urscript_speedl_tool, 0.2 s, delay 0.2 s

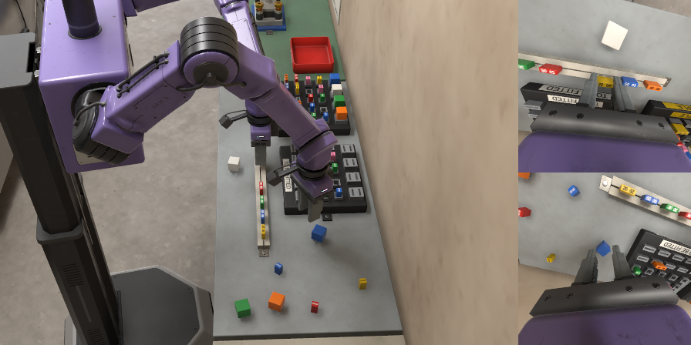R 105 1012 915, 0 100 0, -50 0 87, 30. L -4 1075 1164, 0 100 0, -3 0 100, 28. Base. Camera 1987, -1 70 72, 100 1 0

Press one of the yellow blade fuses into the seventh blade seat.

speedl(in_tool([0.158, -0.028, 0.098, 0.03, 0.02, -0.56]), a=5) # right
rq_move(175) # right
speedl(in_tool([-0.214, -0.009, -0.036, 0.00, 0.00, 0.00]), a=5) # left
rq_move(255) # left
set_base([0.000, 0.000, 0.00])
